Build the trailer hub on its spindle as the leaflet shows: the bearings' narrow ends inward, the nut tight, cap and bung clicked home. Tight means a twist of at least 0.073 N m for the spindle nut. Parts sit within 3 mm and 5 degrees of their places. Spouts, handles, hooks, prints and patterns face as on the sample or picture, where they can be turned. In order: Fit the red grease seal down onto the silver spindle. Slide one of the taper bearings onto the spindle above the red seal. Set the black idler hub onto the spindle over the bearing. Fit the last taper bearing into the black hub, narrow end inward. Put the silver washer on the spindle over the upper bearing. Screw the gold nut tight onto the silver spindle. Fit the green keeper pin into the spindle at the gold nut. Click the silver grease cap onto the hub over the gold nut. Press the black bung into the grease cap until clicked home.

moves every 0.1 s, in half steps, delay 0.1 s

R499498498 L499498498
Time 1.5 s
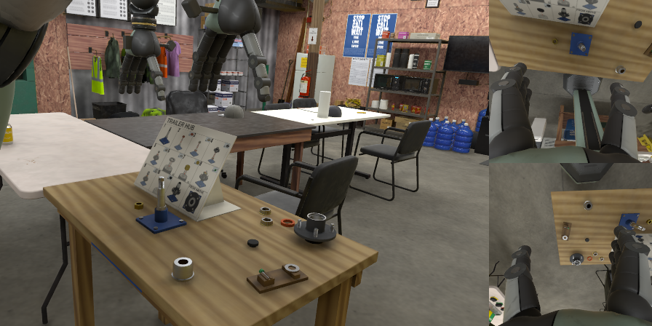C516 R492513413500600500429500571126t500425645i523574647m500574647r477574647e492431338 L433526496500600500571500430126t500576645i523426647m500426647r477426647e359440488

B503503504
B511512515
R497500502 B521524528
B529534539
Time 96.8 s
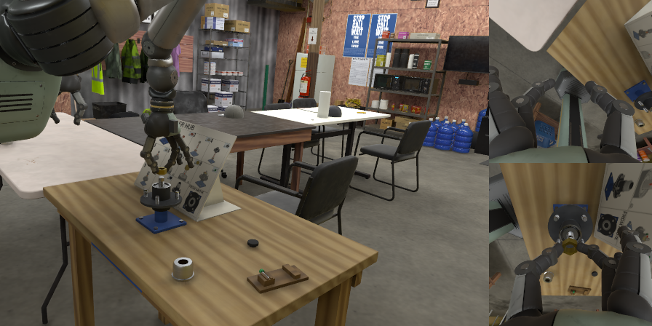C516 R447575492501600500567499575019t500480644i523578645m500516646r477582644e481452448 L361556544500600500599500488047t500533645i523398629m500468647r477398629e295462523

R501526497
R499526498
R499522498
R501514497
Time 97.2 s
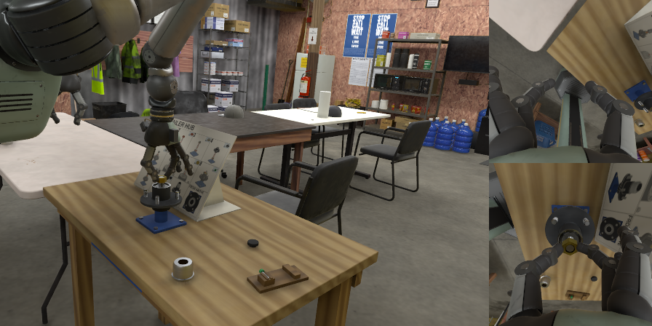C516 R447581492501600501566499576019t500480644i523578645m500516646r477582644e481456450 L361556544500600500599500488047t500533645i523398629m500468647r477398629e295462523

R501506497
hold
hold
R501500497500524500500t500515494m500479491
R501500497500552500500m500478491
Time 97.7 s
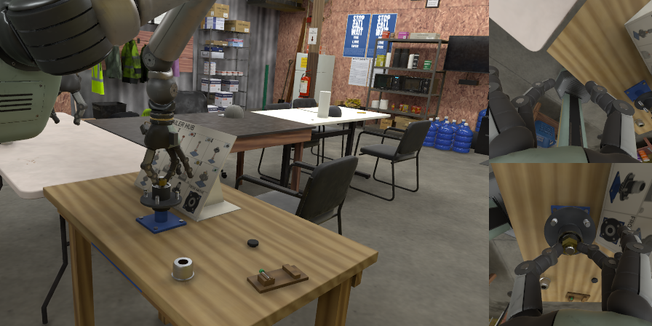C516 R447582492501600501566499575019t500480644i523578645m500516646r477582644e481457451 L361556544500600500599500488047t500533645i523398629m500468647r477398629e295462523

R501500497500580500500e527532497
R501500497501602502500t500515494
R501500497501612502500
R498500496500614500500m500478490
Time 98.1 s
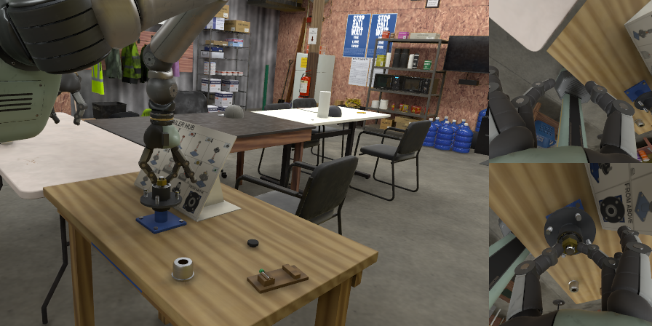C516 R447582492501600501596499527019t500480644i523578645m500516646r477582644e486463450 L361556544500600500599500488047t500533645i523398629m500468647r477398629e295462523

R499500498500614500500
R499500498501616502500
R499500498501614502500
R499500498501614502500e514522496
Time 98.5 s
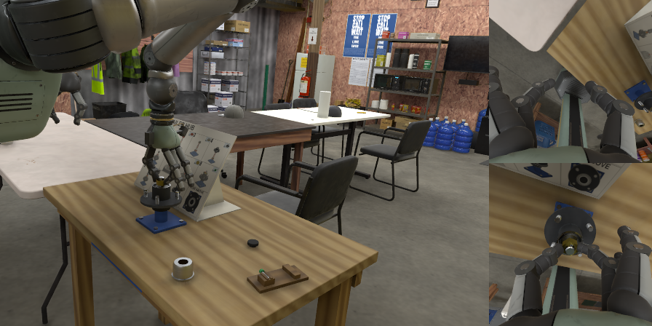C516 R447582492501600501583500444018t500480644i523578645m500516646r477582644e491469449 L361556544500600500599500488047t500533645i523398629m500468647r477398629e295462523

R499500498501616502500
R499500498501614502500
R498500501501614502500
R498500501500616500500e507522501
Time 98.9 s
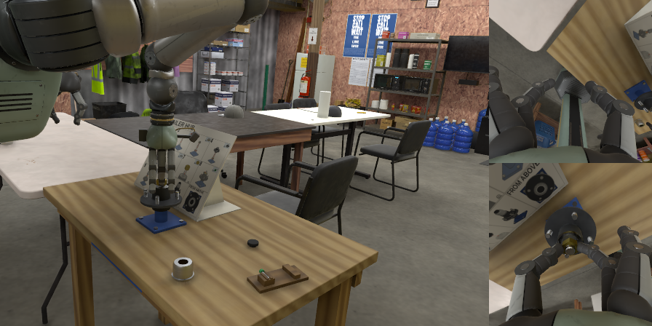C516 R447582492500600501511501401018t500480644i523578645m500516646r477582644e494474448 L361556544500600500599500488047t500533645i523398629m500468647r477398629e295462523

R500500500500616500500e503508501
R500500500501616502500
R500500500501616502500e503518501
R500500500500616500500
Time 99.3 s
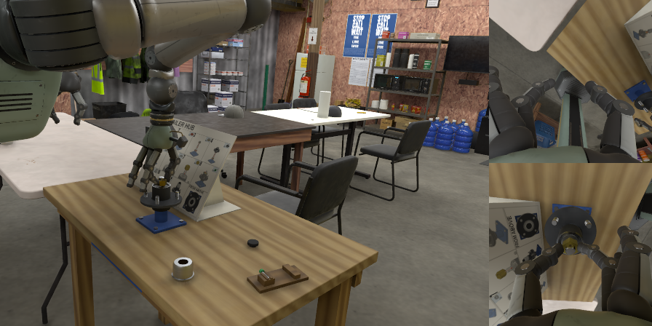C516 R447582492500600501430501428018t500481644i523578645m500517646r477582644e495478448 L361556544500600500599500488047t500533645i523398629m500468647r477398629e295462523

R500500500500614500500
R500500500500614500500e501514502
R503500501502616499500e502504499
R502500499502614499500e500494500
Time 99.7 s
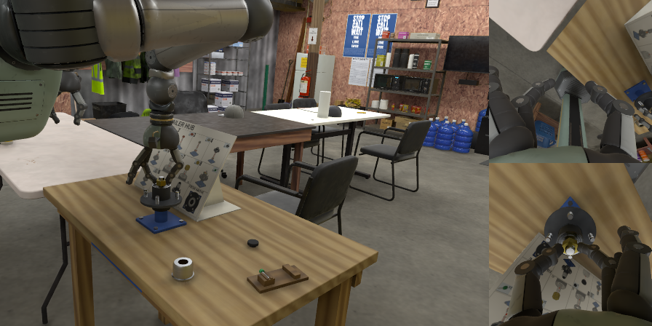C516 R447582492501600501400501507018t500481644i523578645m500517646r477582644e496482448 L361556544500600500599500488047t500533645i523398629m500468647r477398629e295462523

R502500499501616502500e498494501
R502500499501616502500
R502500499500614500500e497498503 L501498497500498500500
R502500499500612500500e495492504 L501498497
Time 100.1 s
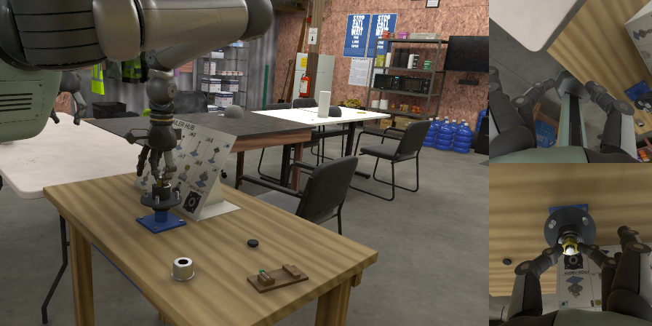C516 R447582492501600501442500581018t500481644i523578645m500517646r477582644e496482448 L361556544500600500599500488047t500533645i523398629m500468647r477398629e295462523

R502500499500594500500
R504500498500574500500
R502500499500540500500
hold
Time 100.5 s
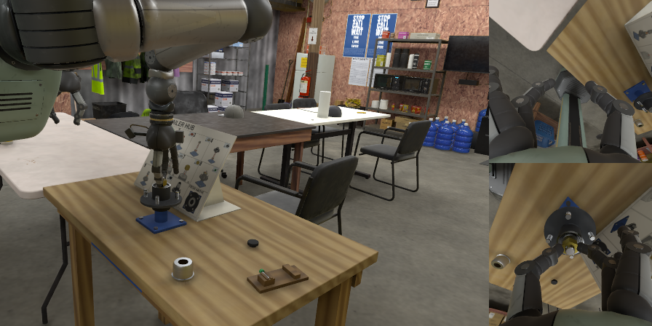C516 R447582492501600501510499600018t500481644i523578645m500516646r477582644e496483448 L361556544500600500599500489047t500533645i523398629m500468647r477398629e295462523

R501500497500502500500
hold
hold
R503498497501498502500t500511496m500483493
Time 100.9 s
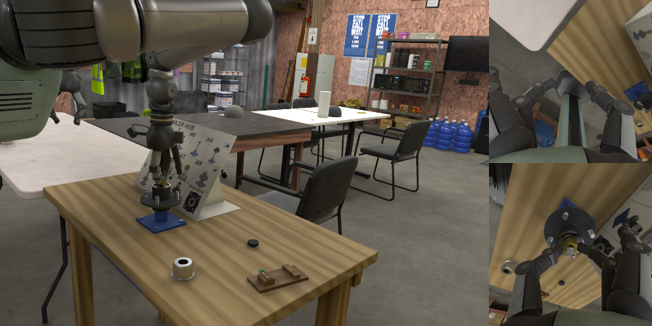C516 R447582492501600500516499599018t500480644i523578645m500516646r477582644e496483448 L361556544500600500599500489047t500533645i523398629m500468647r477398629e295462523

R504498498499496503500t500504499m500494498
Rt500499500m500500501
R501498497500496500500m500501500
R501498497500490500500e498492501
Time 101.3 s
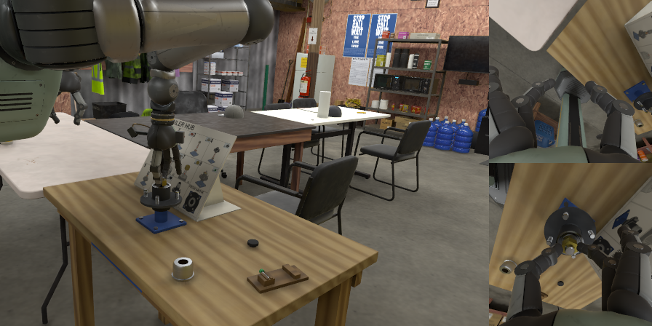C516 R447582492500600500514500599021t500479645i523578645m500517646r477582644e497483447 L361556544500600500599500489047t500533645i523398629m500468647r477398629e295462523

R501500497500484500500t500500499m500501499e498490501
R501500497500470500500t500497500m500503500
R499498498500452500500t500493500i500508496m500508500r500507496
R499498498503426501500t500492500i500514492m500508500r500512493
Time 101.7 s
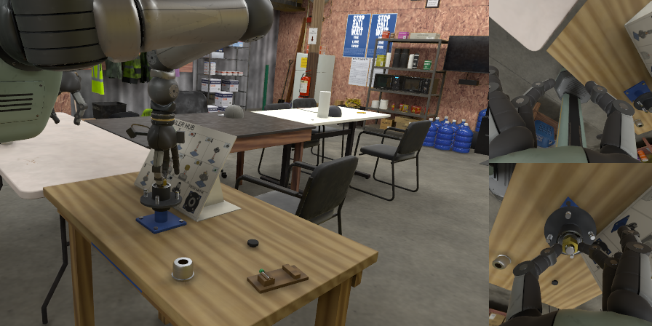C516 R447582492500600500500500600024t500478644i523578645m500519646r477582644e496482448 L361556544500600500599500489047t500533645i523398629m500468647r477398629e295462523

R499498498503402501500t500495500i500519488m500505500r500515490e493484503
R501498497500392500500t500499500i500513491r500513490
R500498496500390500500i500511492r500510492e491478504
R498500496501392502500i500507495
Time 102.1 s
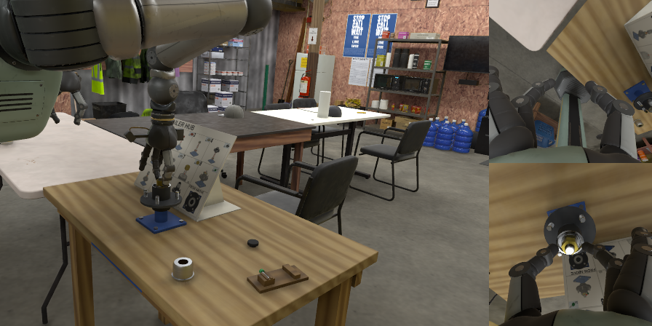C516 R447582492500600500437500578037t500471644i523595635m500526646r477596635e495478448 L361556544500600500599500489047t500533645i523398629m500468647r477398629e295462523

R500500496502390499500i500505496e487478506
R501498497502390499500r500501499
R499498498501390502500e487478506
R501498497501388502500i500502498
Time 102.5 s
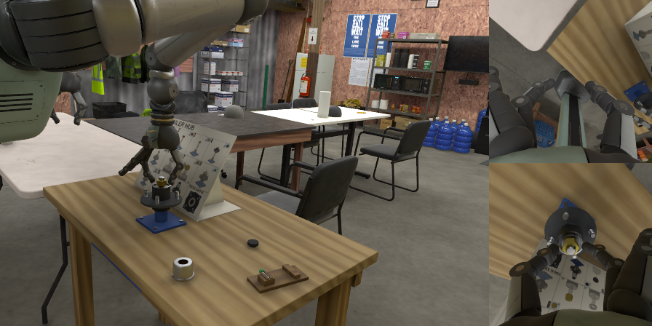C516 R447582492500600500400500507036t500472644i523601631m500526646r477602630e493473449 L361556544500600500599500489047t500533645i523398629m500468647r477398629e295462523

R501498497500390500500r500502498
R501500497502392499500i500503497e485476505
R501500497503390501500
R498498496501390502500
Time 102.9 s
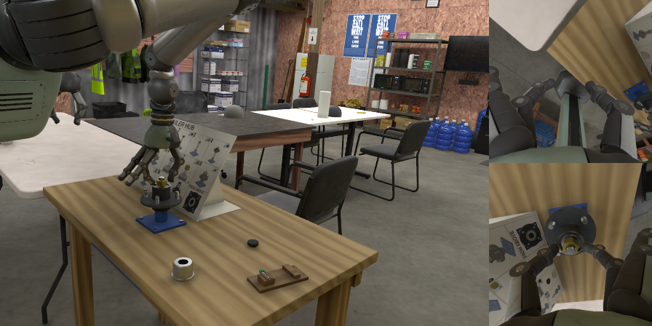C516 R447582492500600500429500430036t500472644i523600631m500526646r477601631e490468450 L361556544500600500599500489047t500533645i523398629m500468647r477398629e295462523

R501498497500390500500e481476506
R501498497502390499500e487486506
R501498497502392499500e498498501
R501500497501390502500
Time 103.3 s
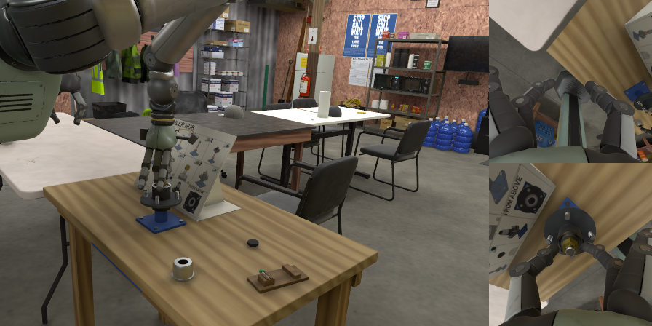C516 R447582492500600500503500400036t500472644i523600631m500526646r477601631e487464450 L361556544500600500599500489047t500533645i523398629m500468647r477398629e295462523

R502500499501390502500e503504501
R501498497502390499500
R501498497502388499500e504508500
R499498498500388500500
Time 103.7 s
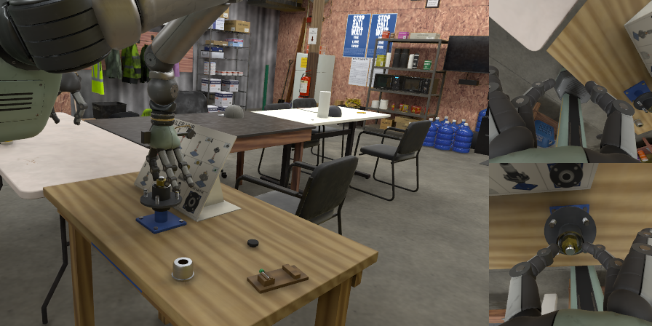C516 R447582492500600500576500435036t500472644i523600631m500526646r477601631e487463450 L361556544500600500599500489047t500533645i523398629m500468647r477398629e295462523

R501500497501392502500e502504499
R502498499503390501500e504504498
R501498497500392500500
R499498498500410500500
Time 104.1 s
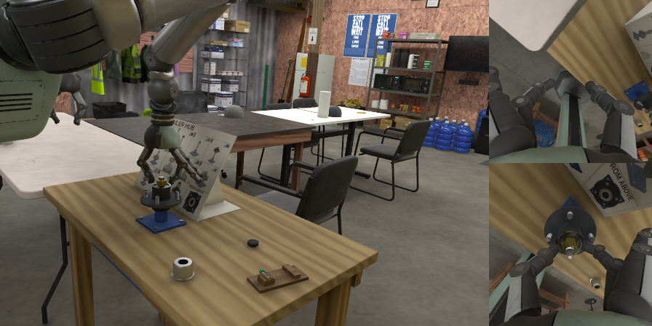C516 R447582492500600500599500514036t500472644i523600631m500526646r477601631e487464450 L361556544500600500599500489047t500533645i523398629m500468647r477398629e295462523

R499498498501430502500
R501498497501460502500
R501498497
hold
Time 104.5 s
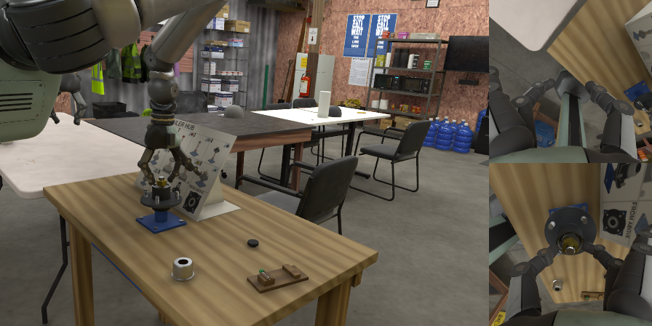C516 R447582492500600500579500562036t500472644i523600631m500526646r477601631e485461450 L361556544500600500599500489047t500533645i523398629m500468647r477398629e295462523

hold
R499500498i500502498m500499500r500502498
R499500498500504500500t500504500m500496500
R501500497500508500500t500508500m500492500
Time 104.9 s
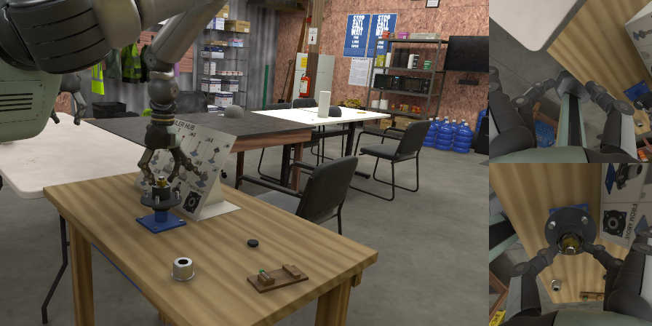C516 R447582492500600500579500562036t500472644i523600632m500526646r477601631e485461450 L361556544500600500599500489047t500533645i523398629m500468647r477398629e295462523

R501500497502512499500t500511501m500490501
R501500497502524499500t500502500m500497500r500502498
R501500497500540500500t500506498i500501499m500490496r500500499
R501500497498570501500t500511495i500498502m500481492r500497502
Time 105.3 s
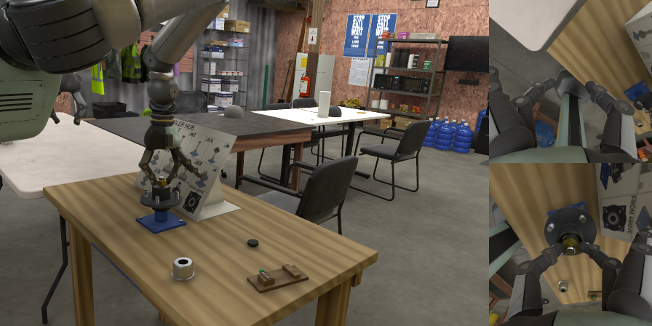C516 R447583492500600501587500550023t500479645i523599632m500519647r477600632e486462450 L361556544500600500599500489047t500533645i523398629m500468647r477398629e295462523

R499500498498598501500t500514494i500495504m500478490r500495504
R499498498499610498500i500494505m500480491r500495504e513520499
R499496498499612498500t500514495i500494505m500479491r500496503
R499496498500612500500i500495504
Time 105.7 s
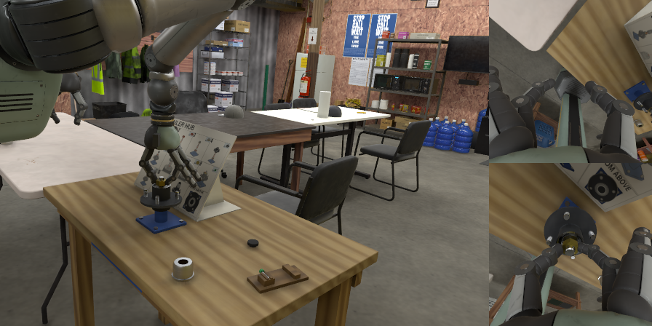C516 R447583492500600500598500479019t500480644i523594636m500517645r477592638e489467450 L361556544500600500599500489047t500533645i523398629m500468647r477398629e295462523

R499498498500612500500i500496503r500498501
R499496498498610501500e510520498
R499496498498612501500
R499498498500614500500m500478491r500496502
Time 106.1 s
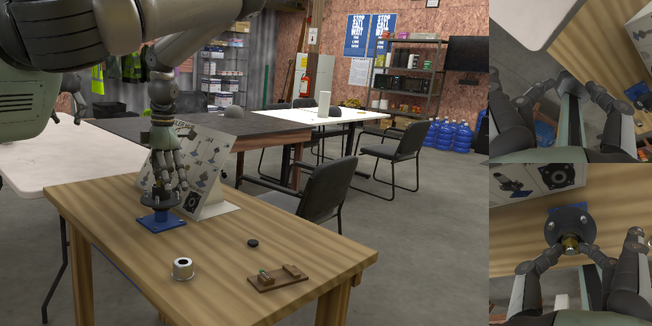C516 R447583492500600499550500413019t500481644i523590640m500517646r477589640e492472449 L361556544500600500599500489047t500533645i523398629m500468647r477398629e294462523

R499498498500614500500r500495503
R499496498498612501500r500494503e506520499
R499496498497612499500
R499498498499614498500r500496502
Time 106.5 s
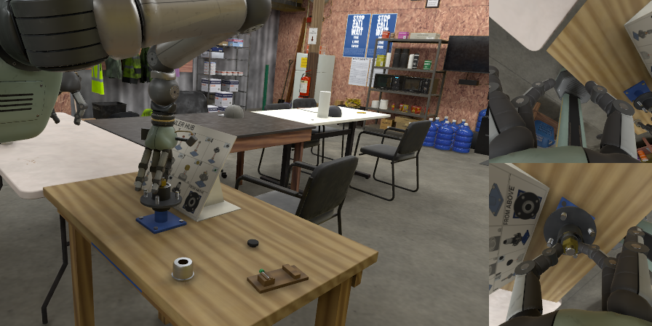C516 R447583492499600499467499406019t500481644i523590640m500517646r477584642e495477448 L361556544500600500599500489047t500533645i523398629m500468647r477398629e294462523

R499496498500614500500r500496502
R499496498500614500500e507518497
R500496500500612500500
R500496500498610501500e498496501
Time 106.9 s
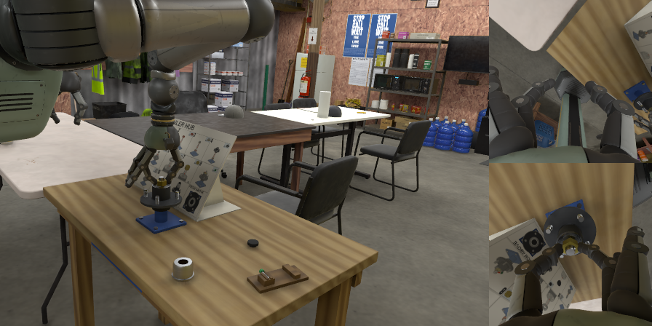C516 R447583492499600500407499463019t500481644i523590640m500517646r477580644e497482447 L361556544500600500599500489047t500533645i523398629m500468647r477398629e295462523

R500496500498614501500r500498501
R499496498499612498500e499506503
R500496500500610500500e496492502
R500496500500612500500e496492502
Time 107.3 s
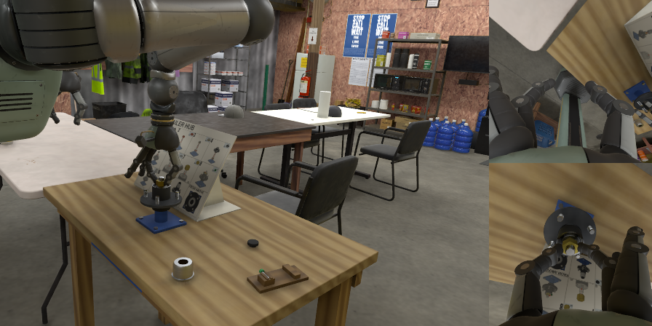C516 R447583492500600500411500546019t500480644i523590640m500517646r477578645e497483447 L361556544500600500599500489047t500533645i523398629m500468647r477398629e295462523

R499496498500612500500
R502496499498614501500e500496500
R502496499498610501500e496486502
R499496498500594500500
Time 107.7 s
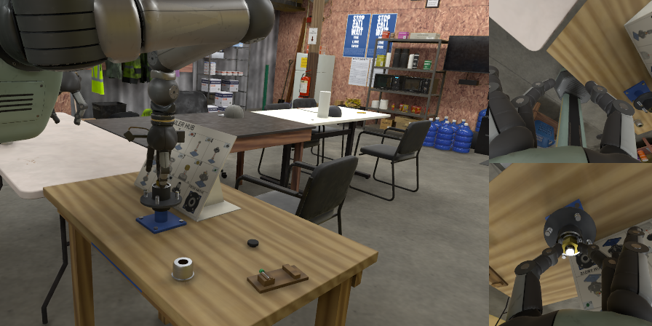C516 R447583492499600500476500597019t500480644i523590640m500516646r477578645e497482447 L361556544500600500599500489047t500533645i523398629m500468647r477398629e295462523

R501496497500570500500
R501496497500540500500
hold
R499496498500502500500
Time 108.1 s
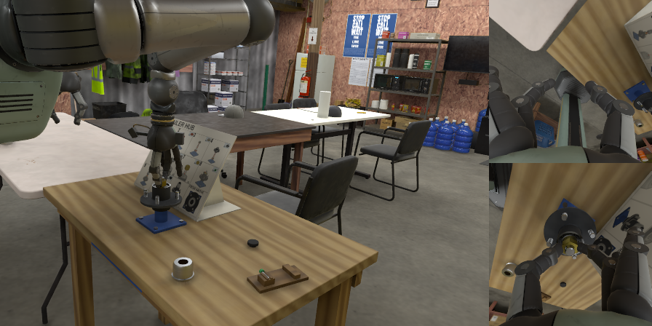C516 R447583492500600501519499598019t500480644i523590640m500516646r477578645e497484447 L361556544500600500599500489047t500533645i523398629m500468647r477398629e294462522

hold
Rt500511496m500484494
R499496498500498500500t500504499m500494498
R499496498499496498500t500499500m500501500
hold
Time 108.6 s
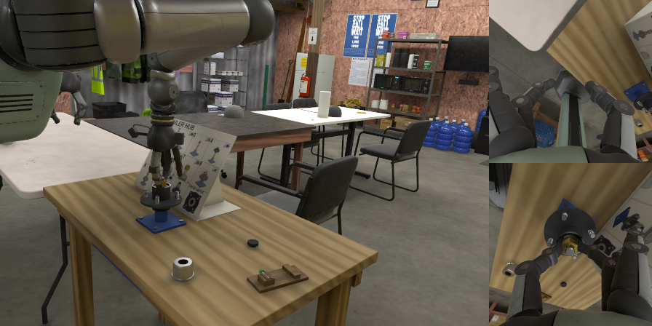C516 R447583492500600500519500598020t500479645i523590640m500517646r477578645e497484447 L361556544500600500599500489047t500533645i523398629m500468647r477398629e294462522

R501496497500496500500t500499500
R501496497500492500500m500501500
R501498497500486500500t500498500m500503500
R501500497500470500500t500493500i500504497m500507500r500508496
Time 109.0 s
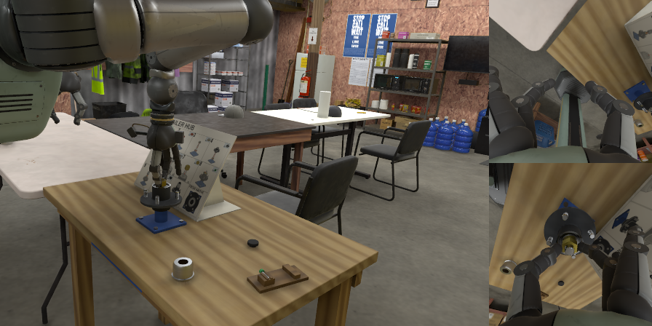C516 R447582493500600500513500599024t500477645i523590640m500519646r477578645e497483448 L361556544500600500599500489047t500533645i523398629m500468647r477398629e294462523

R501500497500452500500t500492499i500508494m500507500r500514492e493488505
R498498496500426500500t500495500i500508494r500514492
R498498496501404502500t500499500i500506496r500513491
R501500497500394500500i500504496r500512491e493480503
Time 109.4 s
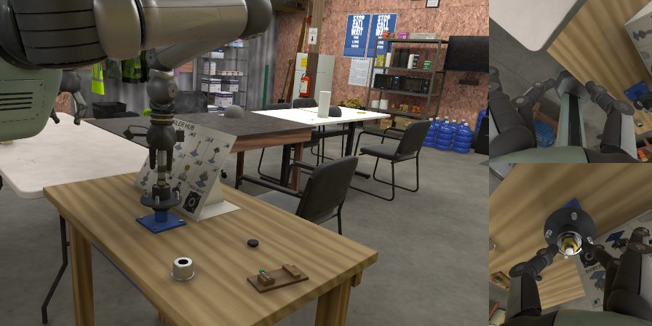C516 R446582492500600500469500595037t500471645i523596635m500525646r477591638e496481448 L361556544500600500599500489047t500533645i523398629m500468647r477398629e295462523

R499498498502390499500i500505496r500509492
R499498498500390500500i500506495r500506495
R501498497501392502500r500503497e490478502
R501498497501390502500i500502498
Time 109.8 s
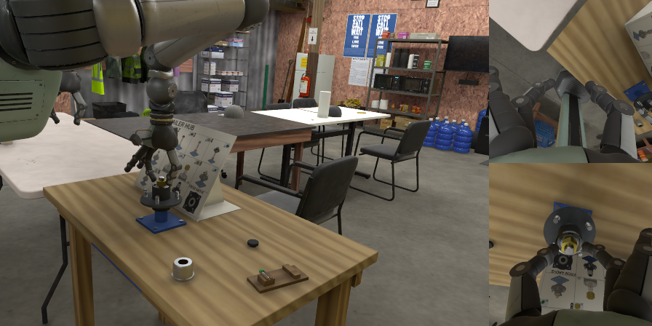C516 R446583492500600500409500542037t500472645i523602630m500526647r477601630e494477449 L361556544500600500599500489047t500533645i523398629m500468647r477398629e295462523

R500498496502392499500
R500498496502392499500e485480506
R498498496501392502500i500502498
R501498497500390500500
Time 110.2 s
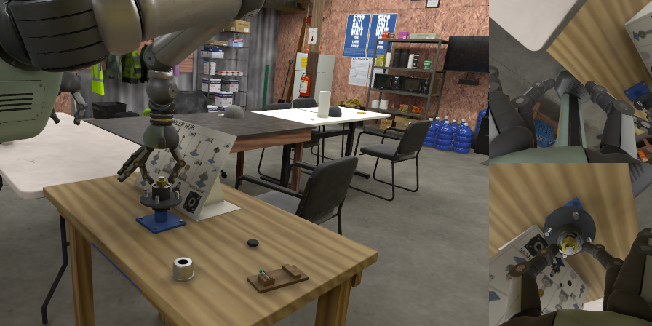C516 R446582492500600500408500461036t500472645i523600631m500526647r477602629e492471449 L361556544500600500599500489047t500533645i523398629m500468647r477398629e295462523

R501500497502392499500e485476505
R501498497501394502500
R501498497501392502500
R501498497502390499500e483476505
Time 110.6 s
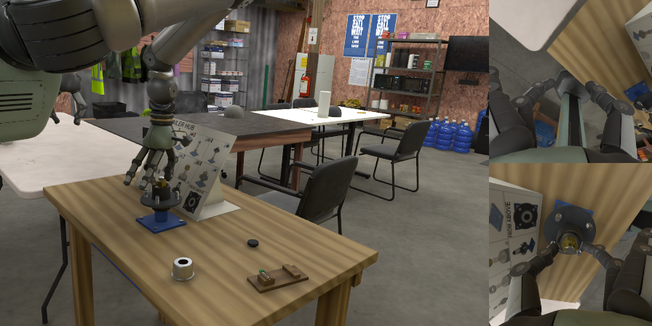C516 R446582492500600500465500406036t500472645i523601631m500526647r477602629e489466450 L361556544500600500599500489047t500533645i523398629m500468647r477398629e295462523

R501498497502390499500e493492503
R501498497501392502500
R501500497501392502500e502504499
R502498499502392499500e501504502
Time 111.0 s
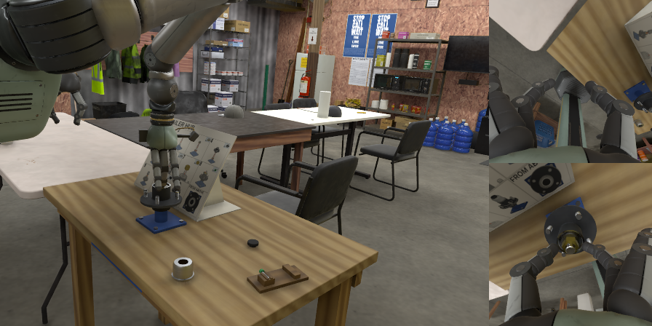C516 R446582492500600500546500411036t500472645i523601631m500526647r477602629e487464450 L361556544500600500599500489047t500533645i523398629m500468647r477398629e295462523

R501498497502394499500
R501498497501392502500e500500500
R501498497500392500500
R501498497502394499500e501504502
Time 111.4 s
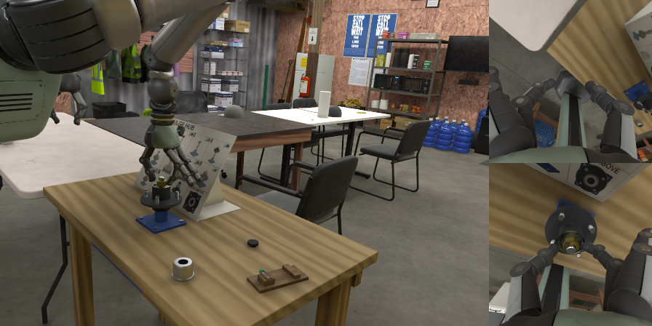C516 R447582492500600500597500474036t500472645i523601631m500526647r477602629e487463450 L361556544500600500599500489047t500533645i523398629m500468647r477398629e295462523

R499498498503396501500e504508500
R501500497501410502500
R502498499500430500500
R499498498500460500500
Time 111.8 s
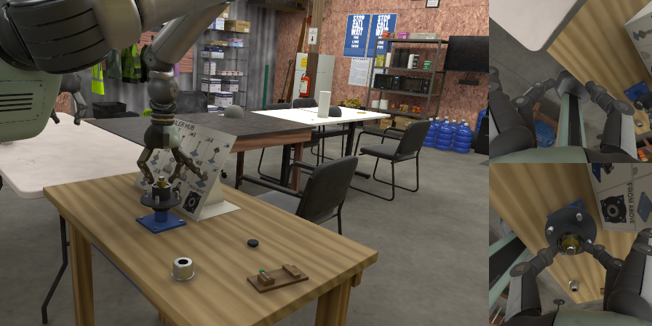C516 R447582492500600500590500544036t500472645i523601631m500526647r477602629e487463450 L361556544500600500599500489047t500533645i523398629m500468647r477398629e295462523

hold
hold
hold
R504498498t500503500i500502498m500497500
R504500498500504500500t500507500m500493500
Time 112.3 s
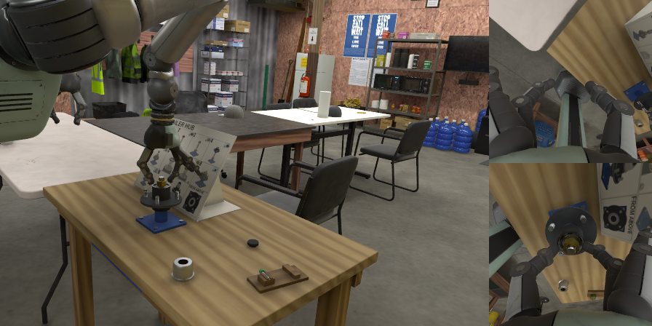C516 R446582492500600500584500554036t500472645i523601631m500526647r477602629e486462451 L361556544500600500599500489047t500533645i523398629m500468647r477398629e295462523

R504500498500506500500t500510500m500490500
R501500497500512500500t500502500m500497500
R501500497500524500500t500506498i500501499m500491497r500498502
R501500497500540500500t500511496i500498502m500484493r500496503
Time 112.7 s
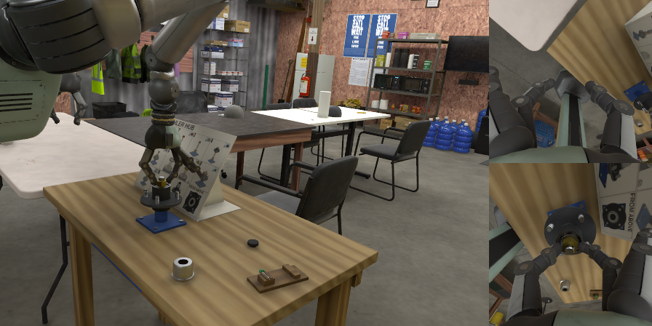C516 R447582492500600499587500549024t500478645i523600632m500519647r477602629e486463450 L361556544500600500599500489047t500533645i523398629m500468647r477398629e295462523

R501500497500570500500t500515494i500495504m500479490r500494505
R501498497499596498500t500512496i500493505m500484494r500494505
R501498497499606498500t500513495i500493505m500483493r500494505
R501498497499608498500t500514495i500493505m500482492r500493505e514518496
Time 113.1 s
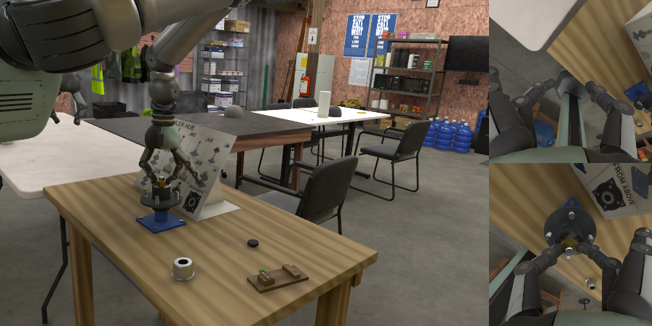C516 R447583492500600499600500500019t500479644i523595636m500516645r477597633e489466450 L361556544500600500599500489047t500533645i523398629m500468647r477398629e295462523

R501498497500608500500t500515495i500493504m500480492r500493504
R499498498499610498500i500494504r500493504
R500498500499610498500r500493504
R502498499500610500500i500496502m500479491r500494503e510522498
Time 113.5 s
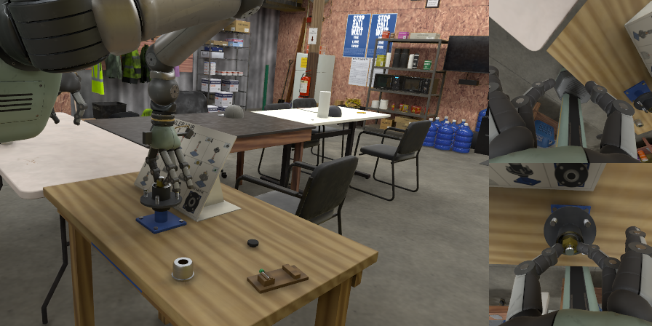C516 R447583492500600499568499427019t500480644i523587641m500517645r477589639e492471449 L361556544500600500599500489047t500533645i523398629m500468647r477398629e295462523

R501498497500610500500i500498501r500495503
R501498497499610498500r500495503
R502498499499610498500i500498501
R502498499500608500500r500495503e507516497
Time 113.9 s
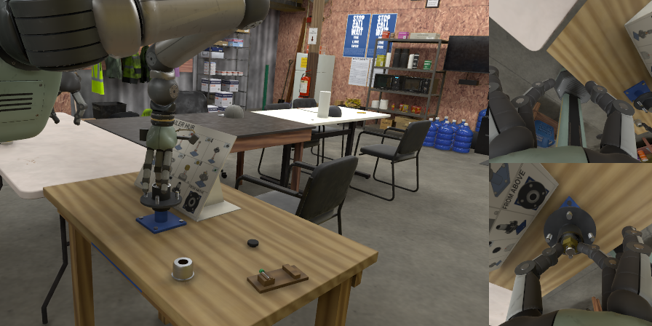C516 R447583492500600499490499400019t500481644i523584643m500517646r477583642e494477448 L361556544500600500599500489047t500533645i523398629m500468647r477398629e295462523

R502498499500610500500
R502498499499610498500
R502498499497610499500
R502498499500608500500e500504500
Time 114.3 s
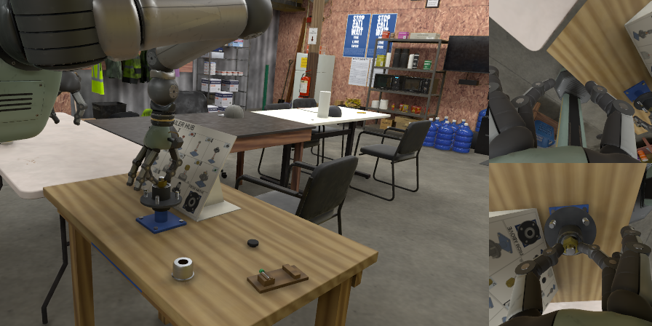C516 R447583492500600499420500440019t500481644i523582644m500517646r477578645e496481448 L361556544500600500599500489047t500533645i523398629m500468647r477398629e295462523

R502498499500610500500e496492502
R502496499500610500500
R502498499499610498500e500498500
R502498499499612498500e496488502
